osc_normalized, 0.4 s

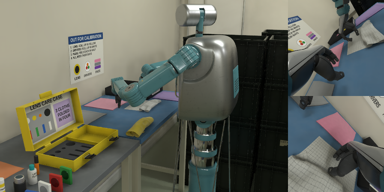R 492 -170 850, -21 0 -98, 98 -1 -21, 36, tips 15 21 124, 21 72 125, 4 72 125. L 530 39 887, 13 -22 -97, -51 82 -26, 40, tips 15 -19 124, 21 -74 125, 4 -74 125. Base. Camera -378 1782 1462, 38 -89 -26, -92 -39 1

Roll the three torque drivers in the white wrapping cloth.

[0.005, 0.004, 0.111, 0.009, -0.199, 0.003, 0.21, -0.001, -0.008, 0.000, 0.000, 0.009, 0.000, 0.000, 0.009, 0.000, 0.000, 0.000, 0.000, 0.000, 0.000, 0.000, 0.17, 0.000, 0.000, 0.000, 0.000, 0.000, 0.000, 0.000, 0.000, 0.000, 0.000, 0.000, 0.000]
